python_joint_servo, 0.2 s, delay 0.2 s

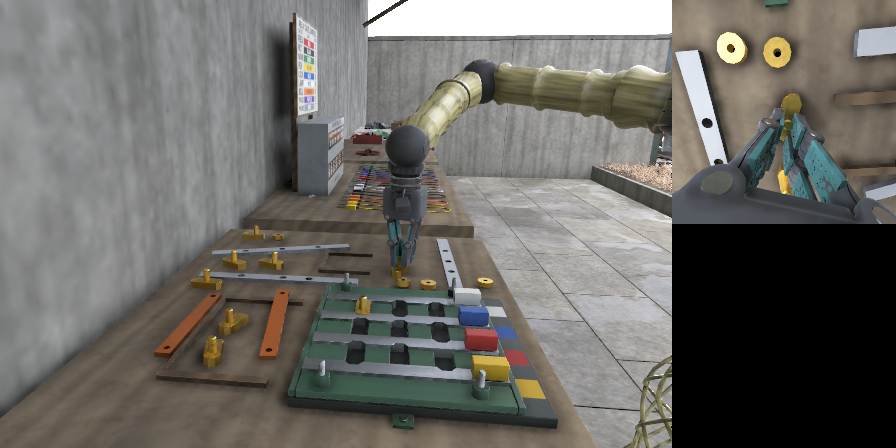R joints 105 62 63 118 89 74 0, 636 -309 34, 0 0 -100, 82 -58 0, 11. Torso joints 647. Base. Camera 907 664 373, -13 -96 -26, -99 13 1
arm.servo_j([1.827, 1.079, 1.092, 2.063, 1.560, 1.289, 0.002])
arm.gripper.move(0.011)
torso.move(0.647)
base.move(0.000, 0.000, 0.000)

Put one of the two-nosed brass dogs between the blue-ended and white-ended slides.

arm.servo_j([1.864, 1.076, 1.113, 2.068, 1.600, 1.329, -0.002])
arm.gripper.move(0.000)
